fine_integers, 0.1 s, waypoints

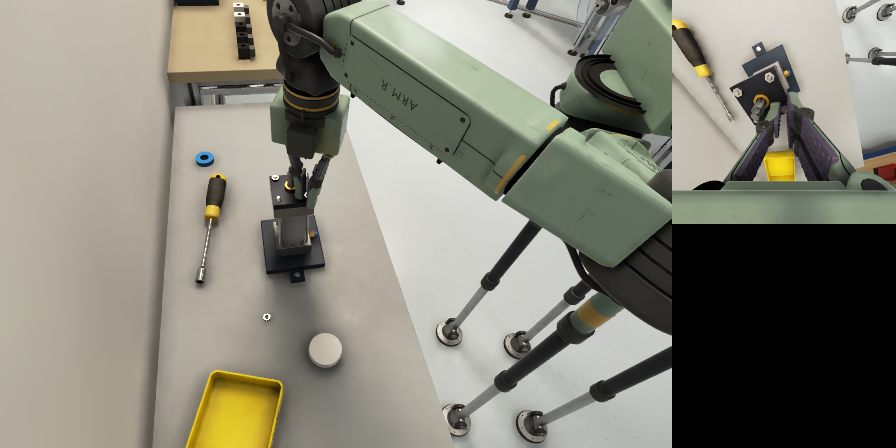R 626 119 166, 0 0 -100, -99 11 0, 7. Base. Camera 575 513 584, 1 -63 -78, -99 -11 8
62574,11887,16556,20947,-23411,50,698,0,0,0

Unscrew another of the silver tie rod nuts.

62579,11970,16549,26224,-17311,49,657,-14,-5,-1
